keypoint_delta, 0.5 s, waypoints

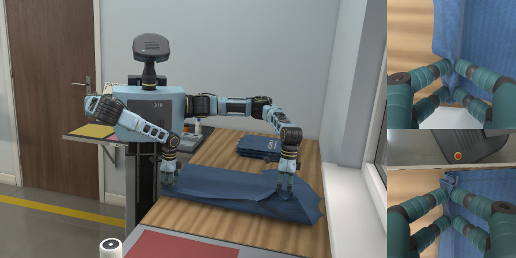R -73 722 1481, 2 100 7, 28 -7 96, 1, tips 19 -11 129, 19 6 128, -19 7 128, -19 -8 129. L 384 638 1306, -3 100 -9, 29 9 95, 0, tips 19 9 129, 19 -7 128, -19 -8 129, -19 8 128. Base. Camera 779, 1 30 96, 100 -5 0

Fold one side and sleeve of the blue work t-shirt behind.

R504494511502499513499499504t500519490i500473483m500473483r500528482 L515483552498500491498498492t500482490i500527483m500528482r500472482 B500500500
